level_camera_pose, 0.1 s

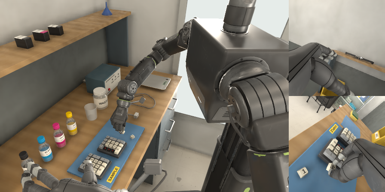R -86 663 680, 0 100 1, -36 1 -93, 4, tips 13 27 104, 13 50 105, 6 37 60, -8 34 53, -17 33 48. L -138 308 222, -56 27 78, 80 42 43, 81, tips 13 10 103, 18 -89 104, 3 -89 105, -11 -90 102, -24 -88 86. Base. Camera 732, 1 57 82, 100 -3 0
R478666420500600501464501407004t500500500i500500500m500500500r500500500l500500500 L466577305444527578580542543081t500500500i500500500m500500500r500500500l500500500 B500500500

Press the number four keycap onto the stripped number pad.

R474665413500600500509500400000t500502499i500498500 L465577305444526578580542543081
